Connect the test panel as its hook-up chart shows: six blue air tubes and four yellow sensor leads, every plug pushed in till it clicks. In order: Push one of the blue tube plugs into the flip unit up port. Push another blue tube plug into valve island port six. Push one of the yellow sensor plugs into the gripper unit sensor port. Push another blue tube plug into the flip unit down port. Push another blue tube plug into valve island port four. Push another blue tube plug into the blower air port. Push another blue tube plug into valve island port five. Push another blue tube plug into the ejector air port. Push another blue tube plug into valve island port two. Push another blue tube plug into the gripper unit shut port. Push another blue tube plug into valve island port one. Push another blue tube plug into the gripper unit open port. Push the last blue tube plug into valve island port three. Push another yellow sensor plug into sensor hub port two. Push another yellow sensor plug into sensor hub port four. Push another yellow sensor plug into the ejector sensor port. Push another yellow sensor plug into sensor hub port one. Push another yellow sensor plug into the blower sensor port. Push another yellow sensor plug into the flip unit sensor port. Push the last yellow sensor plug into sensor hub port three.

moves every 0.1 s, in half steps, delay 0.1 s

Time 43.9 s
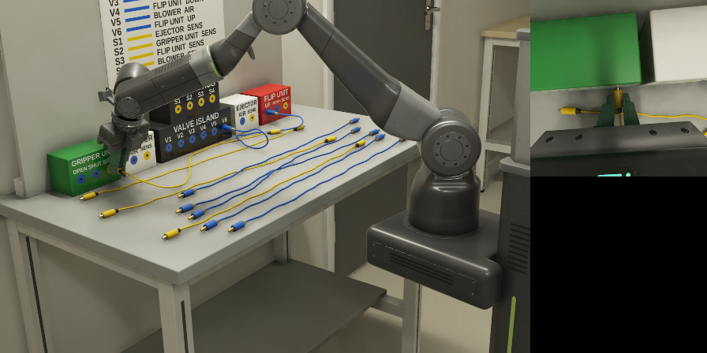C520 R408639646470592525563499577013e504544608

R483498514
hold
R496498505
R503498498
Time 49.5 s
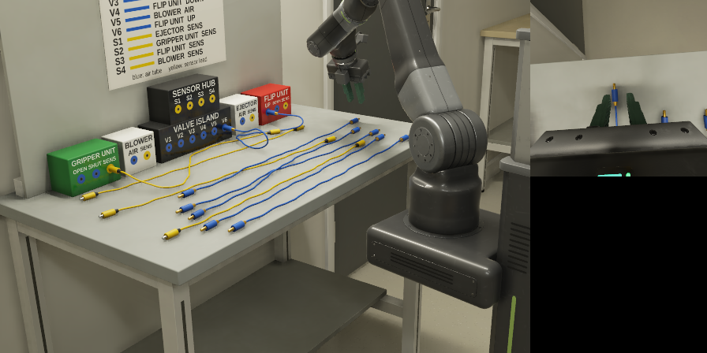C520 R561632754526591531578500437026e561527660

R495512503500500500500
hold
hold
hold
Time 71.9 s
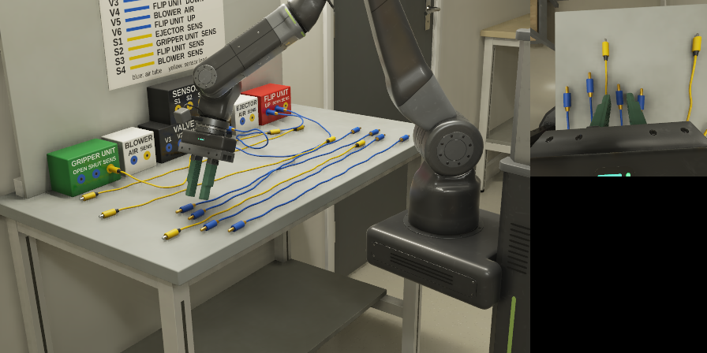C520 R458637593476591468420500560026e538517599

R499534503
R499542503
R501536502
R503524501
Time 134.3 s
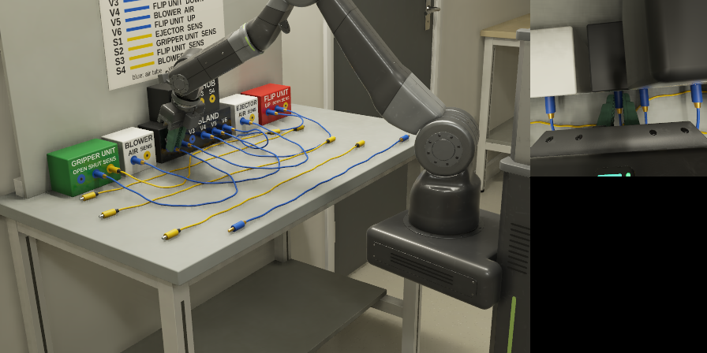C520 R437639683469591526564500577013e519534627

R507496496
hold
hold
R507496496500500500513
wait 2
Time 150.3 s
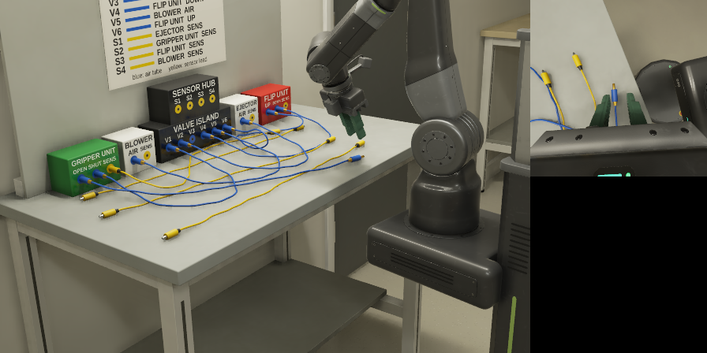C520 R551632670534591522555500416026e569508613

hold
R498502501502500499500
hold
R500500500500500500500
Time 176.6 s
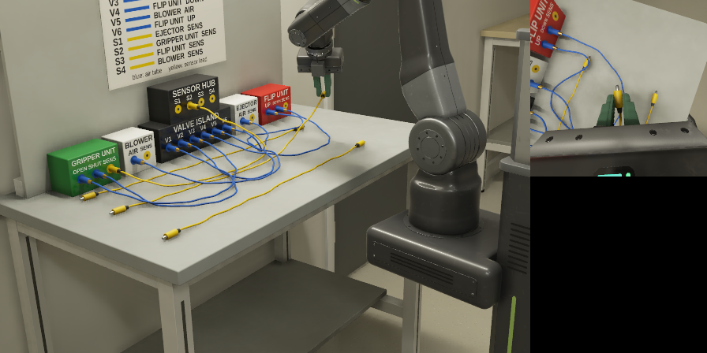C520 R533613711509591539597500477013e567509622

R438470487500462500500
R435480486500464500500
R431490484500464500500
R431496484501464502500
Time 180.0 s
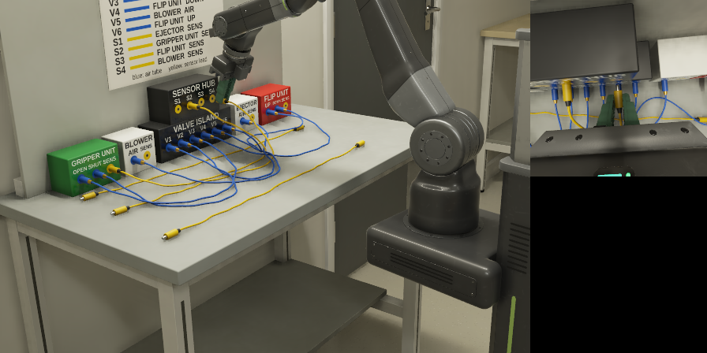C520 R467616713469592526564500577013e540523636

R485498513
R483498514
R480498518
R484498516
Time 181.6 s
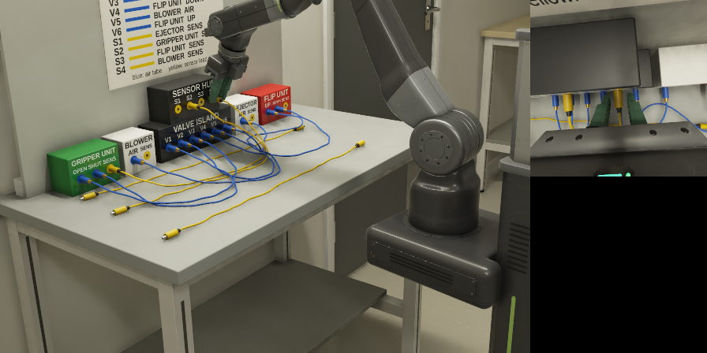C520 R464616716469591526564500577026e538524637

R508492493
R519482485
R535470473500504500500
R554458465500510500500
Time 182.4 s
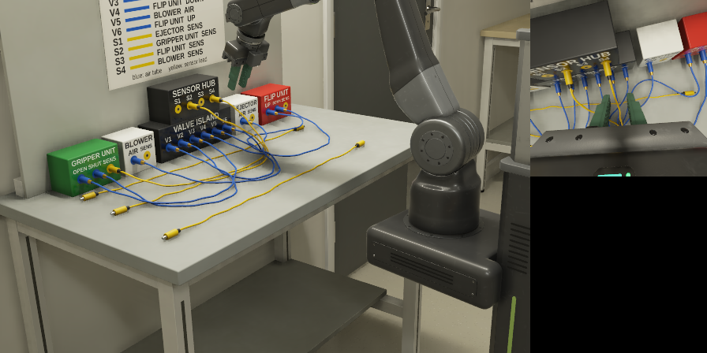C520 R479606708473591531576500565026e550515628

R552478503500538500500
R554482511500538500500
R553486516499536498500
R550490523499536498500
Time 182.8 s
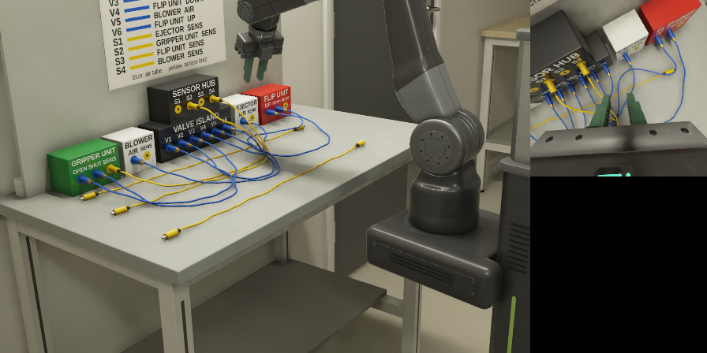C520 R490602709483591537591500542026e556513624

R548494528500538500500
R546496532500538500500
R544500533500536500500
R543504535502536499500
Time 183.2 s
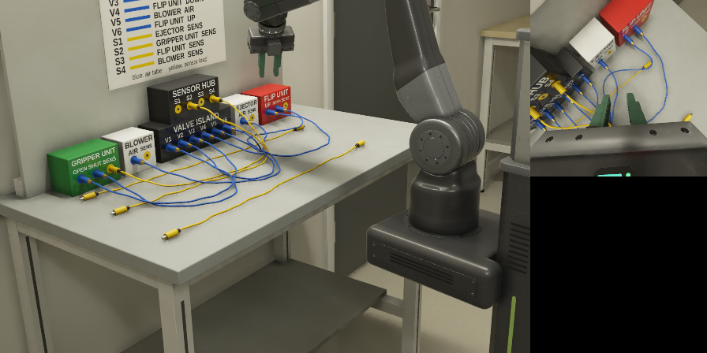C520 R499601715494592540599500515026e557513625

R541510536502536499500
R538516534500536500500
R535524533500536500500
R529530532500536500500
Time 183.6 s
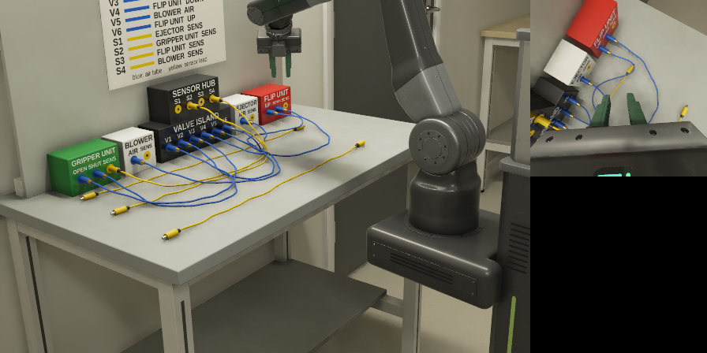C520 R508604723505592540599500488026e555515630

R523538528500536500500
R516544523502538499500
R511546519502538499500
R507548517500536500500
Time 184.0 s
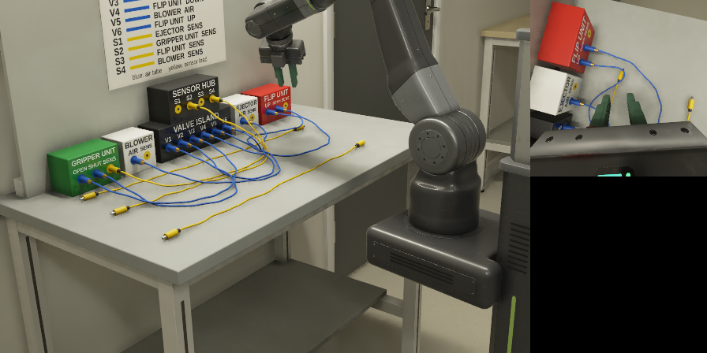C520 R512613729516591537592500461026e550519638

R502550512500536500500
R499552510500536500500
R495556507500534500500
R491562508500532500500
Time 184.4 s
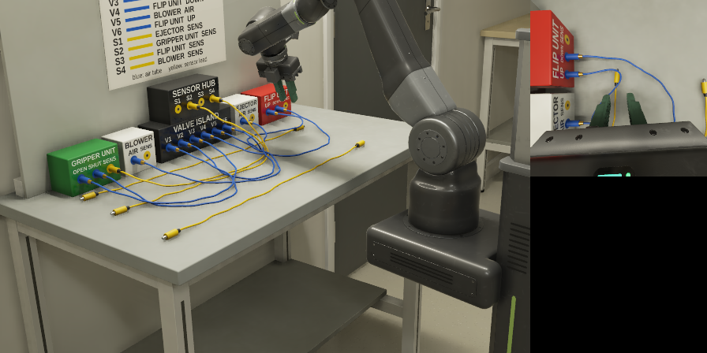C520 R512624732525592531578500438026e543526646

R490560506500524500500
R493550504500512500500
R498530504
R500512500
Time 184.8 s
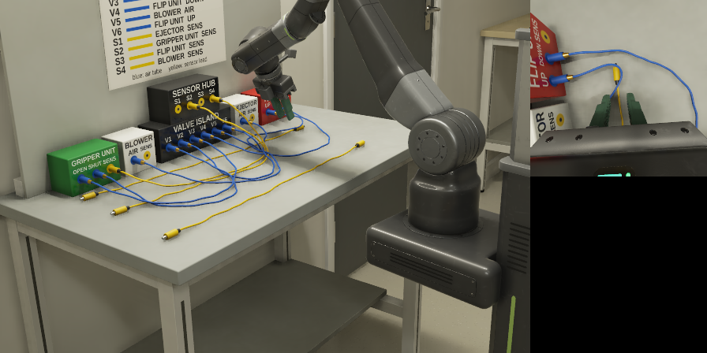C520 R510636734530591527569499427026e536534652

hold
hold
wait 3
R500496500
hold
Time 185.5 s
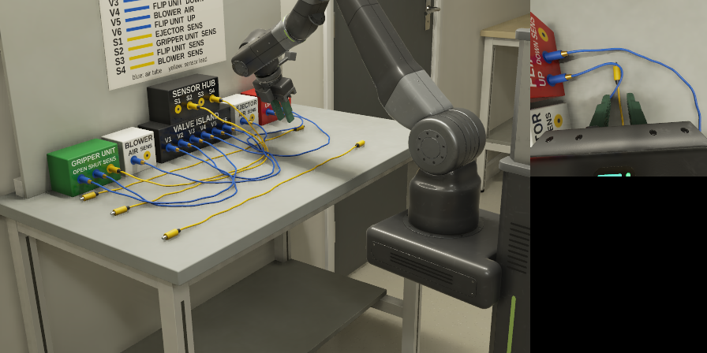C520 R510637734530592527569499427026e535534653

hold
hold
R494516490502500499494
R488532484
R490540487
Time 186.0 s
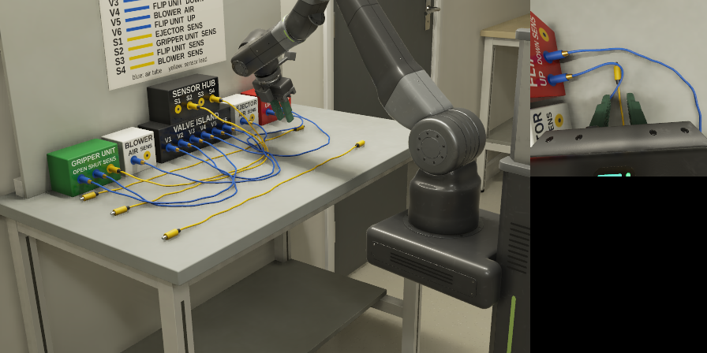C520 R509638734530591528569500427026e535535653

R497536495
R499526498499498503500
R502514499
R512504509
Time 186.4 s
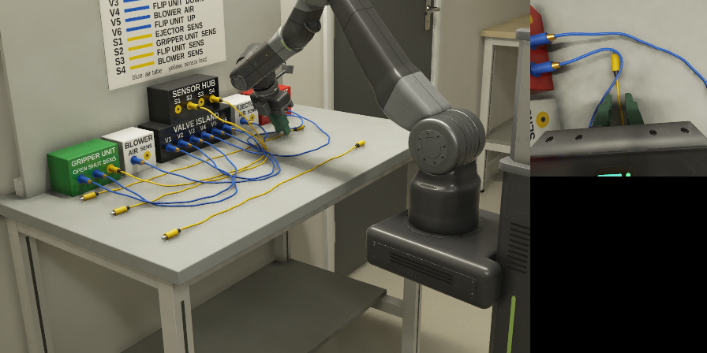C520 R508646732530591528569500428020e532538655

R522500518
R527498524
R531500526
R528498525
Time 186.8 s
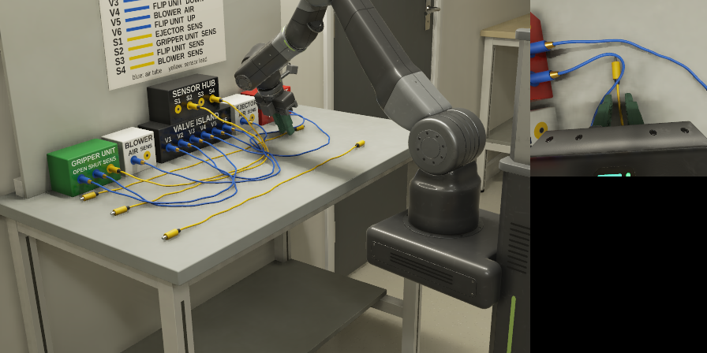C520 R511646735529592528569500428020e534538657

R527498524
R526498522
R525500520
R516500512
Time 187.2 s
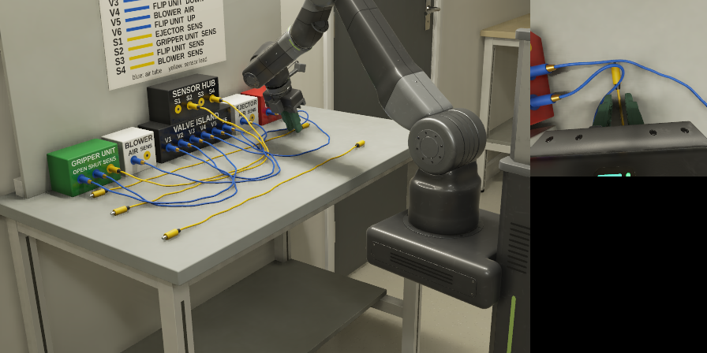C520 R517646741529592528569500428020e536539660

hold
hold
R502500499502500499480
hold
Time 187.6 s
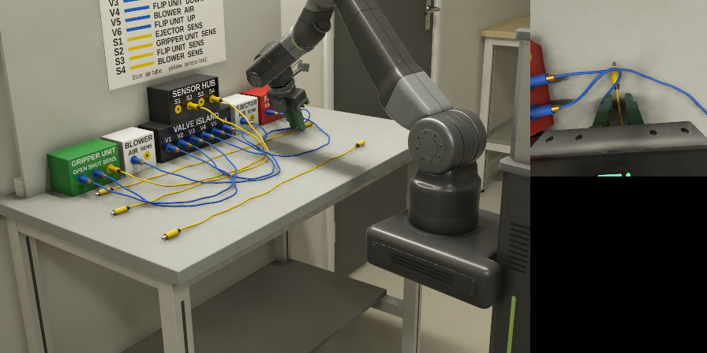C520 R519646743529592528569500428020e537539661

hold
hold
hold
hold
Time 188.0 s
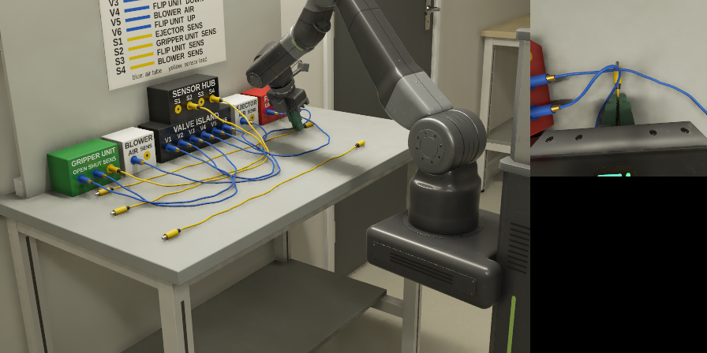C520 R519646743529591528569500428003e537539661

R500500496
R493498488
R484498477
R480496468
R480496465500502500500
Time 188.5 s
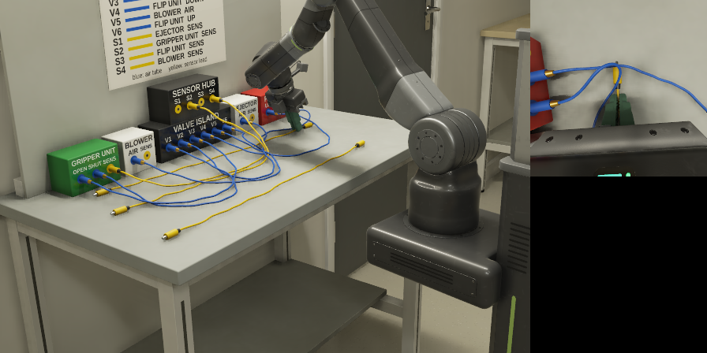C520 R517646740529591528569500428003e536538659

R486496462500506500500
R492498461500508500500
R501498461500512500500
R510498460498512501500
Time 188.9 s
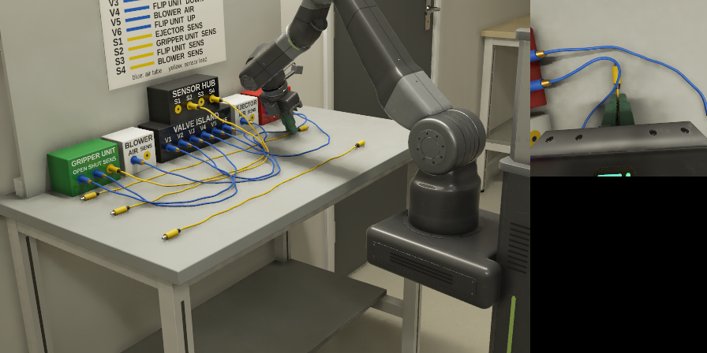C520 R514646733530591528567500426003e535536655

R515498462498512501500
R520500463500512500500
R521502468500510500500
R517500474500506500500
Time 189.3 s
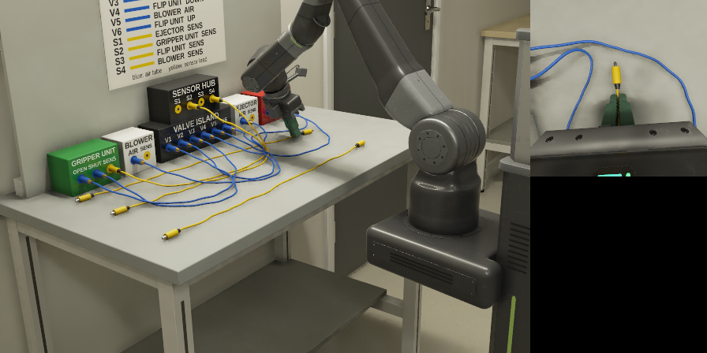C520 R517646725532591524560500420003e536533652

R509498483
hold
hold
hold
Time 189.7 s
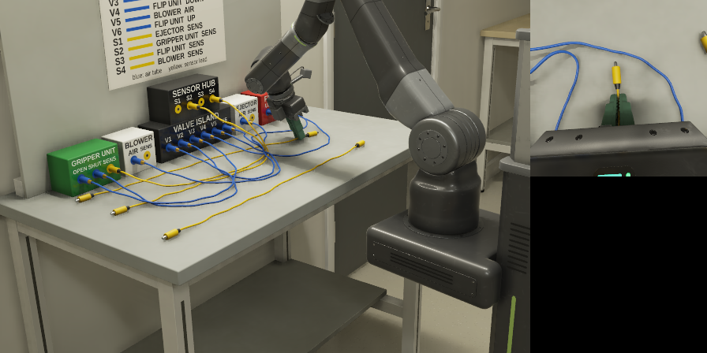C520 R519646721533591523558500418003e537532650

hold
R502498499500500500523
hold
hold
hold
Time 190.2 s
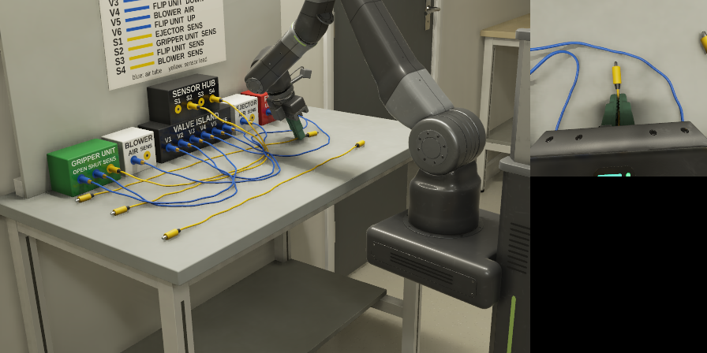C520 R519646721533591523558500418011e537532650

R503500501
R510498506
R520498511
R528498516
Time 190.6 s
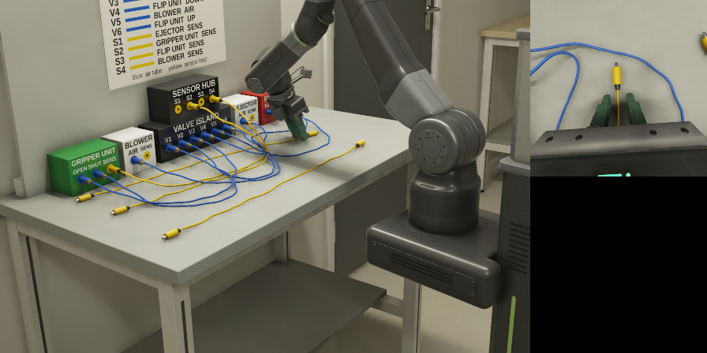C520 R520646722533591523558500418026e537532651

R529498518
R528498516
R524500514
R514500508
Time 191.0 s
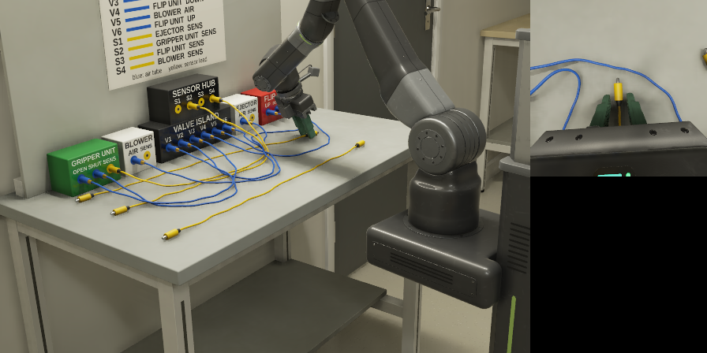C520 R525646726533591523558500418026e540531653

hold
hold
hold
R501498497500500500474
hold
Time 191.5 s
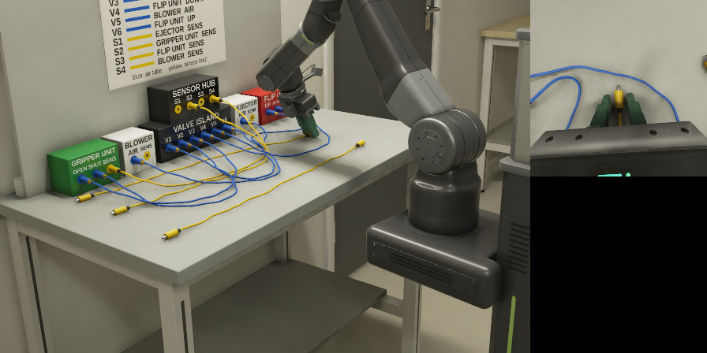C520 R527646727533591523558500418026e540532654

R502500499
R502500499
hold
hold
R504490500
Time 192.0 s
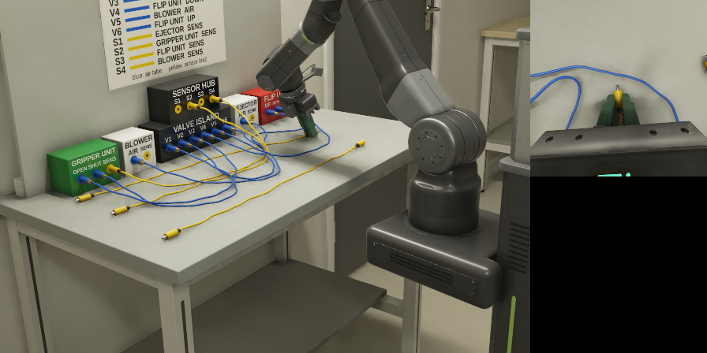C520 R527646727533591523558500418013e540532654

R509474504
R518460511
R529454515500498500500
R542460522500490500500
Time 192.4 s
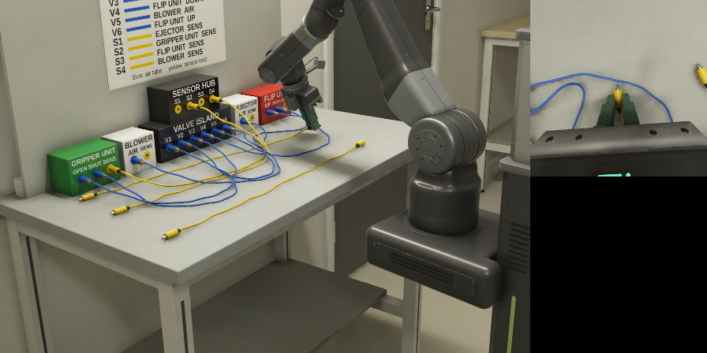C520 R529641729533592523558500418013e543530652

R555468528502482499500
R564480533502476499500
R567490533500472500500
R570498534500470500500
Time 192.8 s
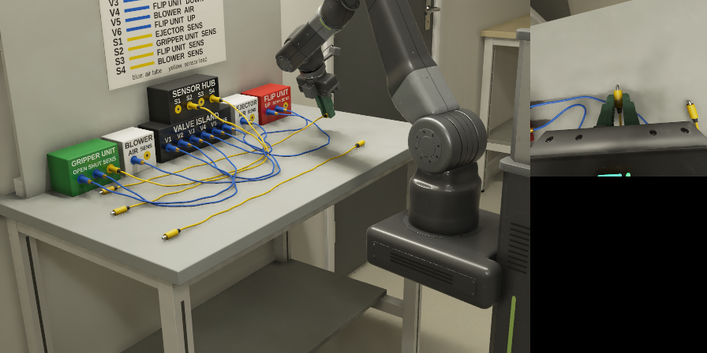C520 R541635735529591528569500427013e551525652

R571498536502468499500
R570496534502470499500
R567496533500470500500
R567498533500470500500
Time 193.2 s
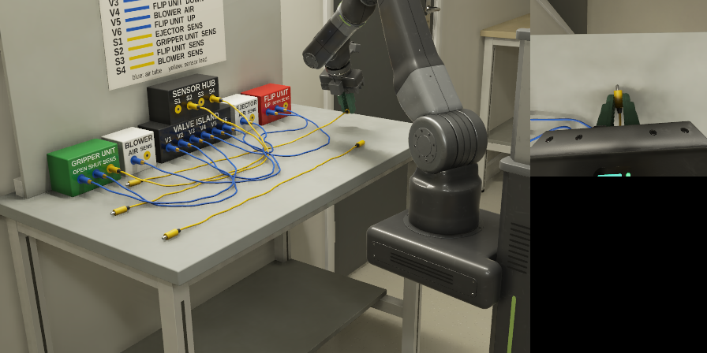C520 R556635743522591534584500445013e560524654

R570498534500470500500
R570496534500472500500
R567496533502472499500
R558496529502478499500
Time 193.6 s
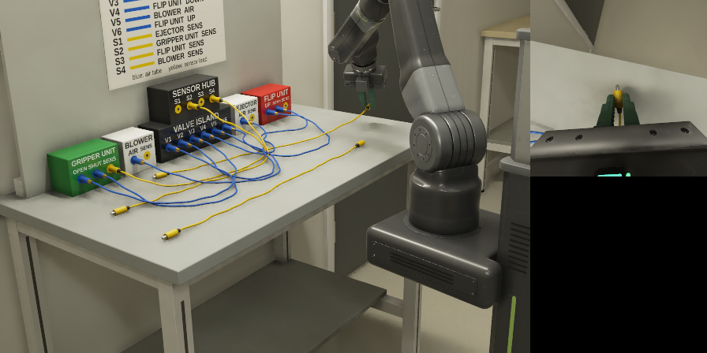C520 R571635751514592538594500465013e568523657

R547498522500486500500
R530498513
hold
hold
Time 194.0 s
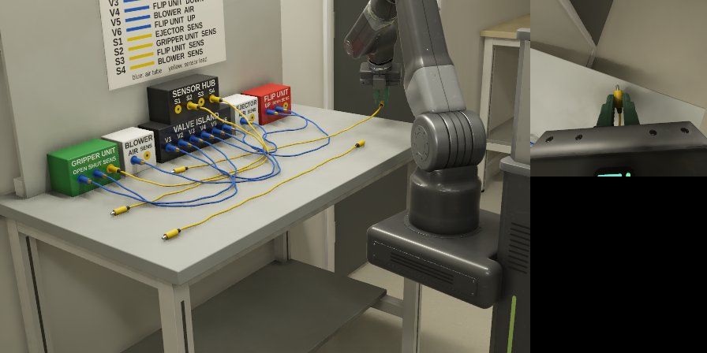C520 R580635756511592539596500473013e573524660

hold
hold
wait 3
R481492499
R458486503500498500500
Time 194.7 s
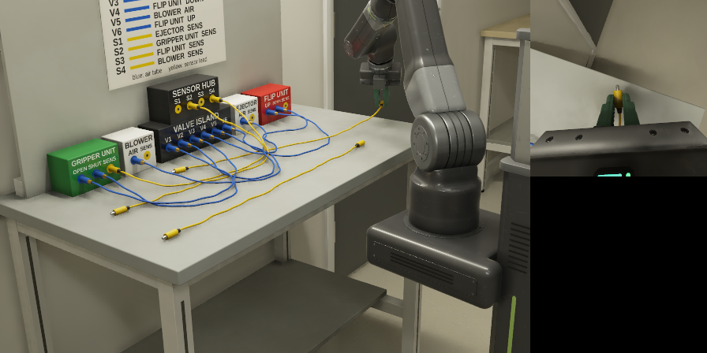C520 R579635755511592539596500473013e573524660

R431478507500492500500
R414476510500486500500
R407474507501476502500
R409476501501466502500
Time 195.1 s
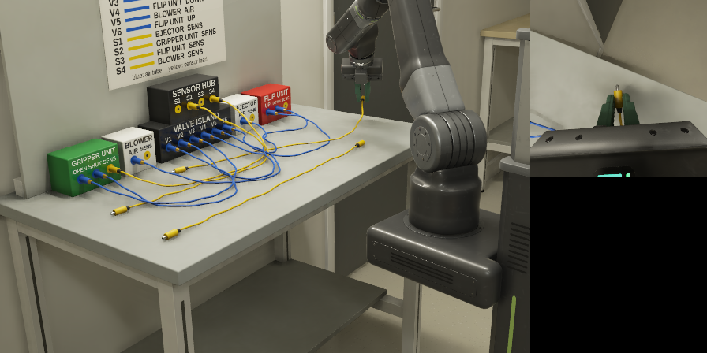C520 R563630757508592539598500480013e568525659

R411476493501462502500
R410480487500462500500
R412482479500462500500
R415486468500462500500
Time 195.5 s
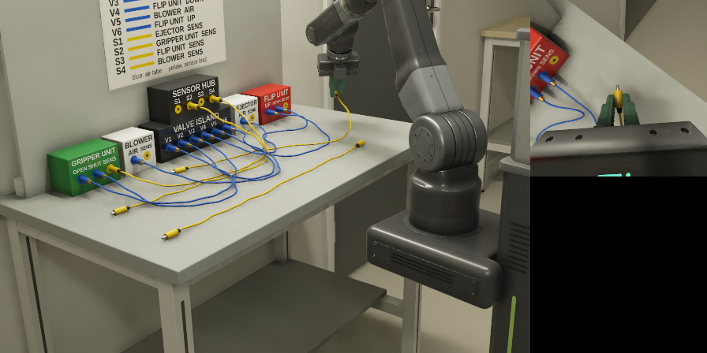C520 R544626756497591540600500508013e563524656

R418490457500462500500
R423492449500462500500
R427496445499462503500
R430500441499462503500
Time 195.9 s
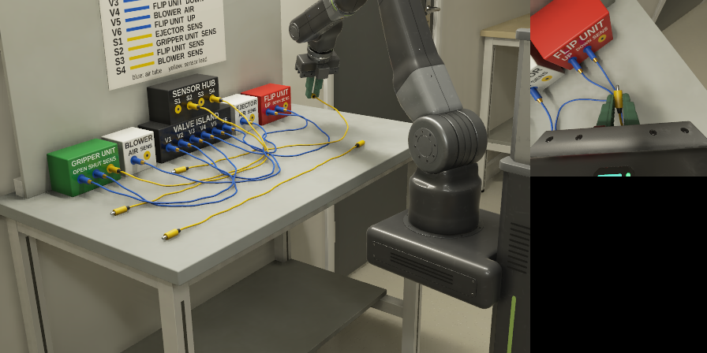C520 R527624747486591538593499536013e559522651

R429506439500462500500
R429510444500462500500
R431528459498462501500
R433542478498462501500
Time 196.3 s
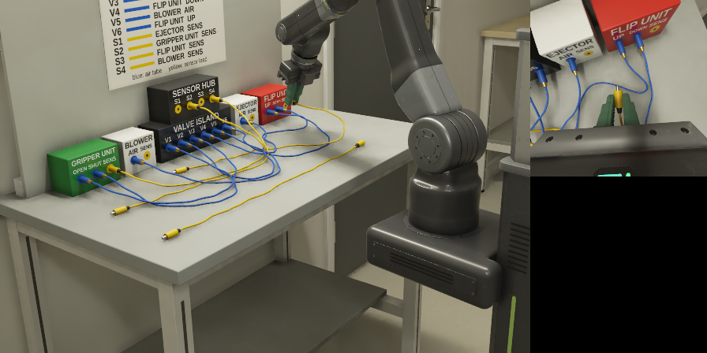C520 R511626735476591533580500561013e556520645

R438554508500468500500
R443556530501474502500
R453540536
R466516529501496502500
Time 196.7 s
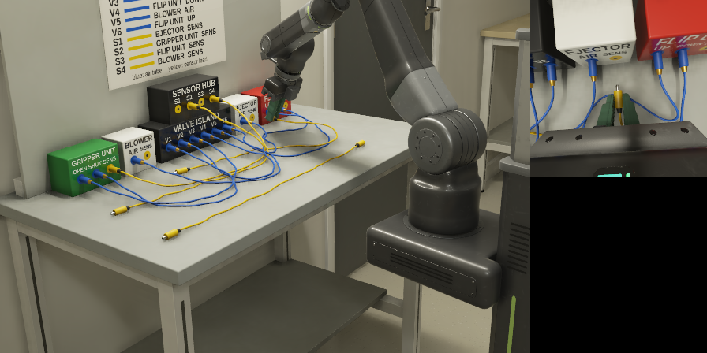C520 R498638738469591526564500577013e548527653

R483500514
R496498505500500500500
hold
hold
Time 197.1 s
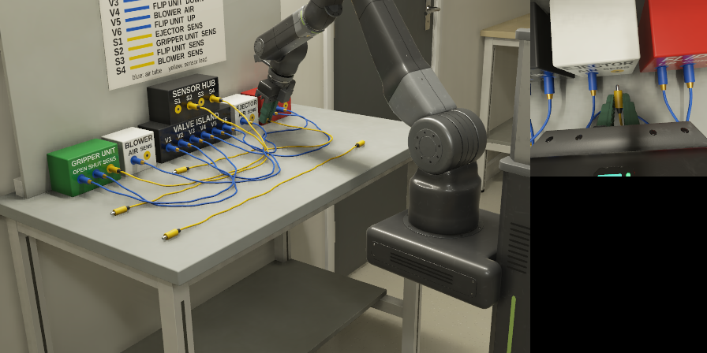C520 R495639741469591526564500577013e545531657

hold
hold
hold
R502498499
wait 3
R491498508
R483498514499500498500
R481500515
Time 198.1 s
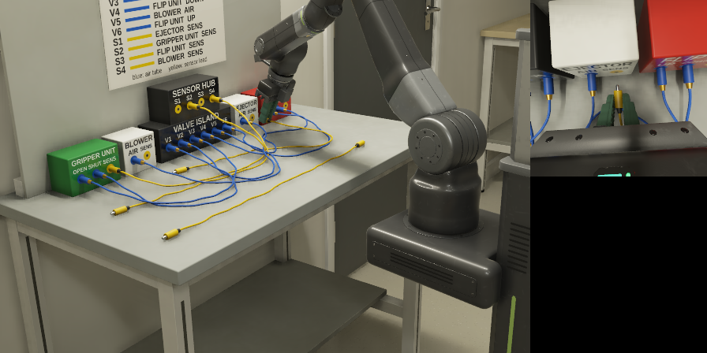C520 R494639742469591526564500577013e544532657

R483498514
R483496514500498500500
R485498513
R481498515
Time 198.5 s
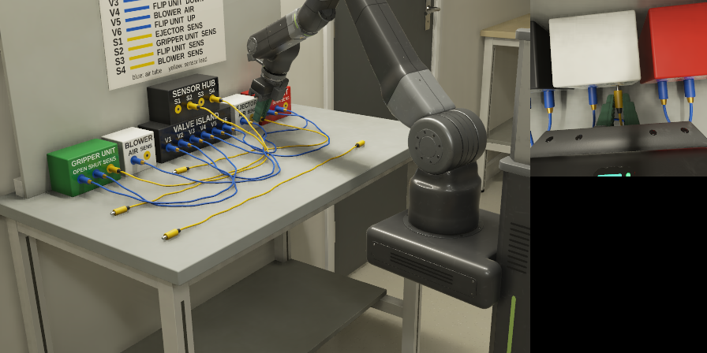C520 R490639745470592525563500577013e542535660

R479500516
R483500514
hold
R496498505
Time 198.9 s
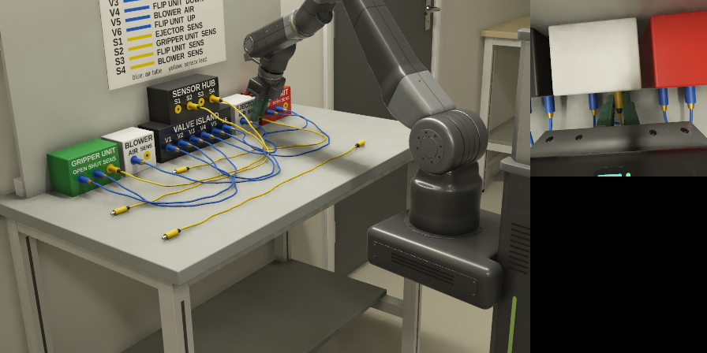C520 R489639746471593523563501577013e540537661

R502498499
R502498496
R502498496
hold
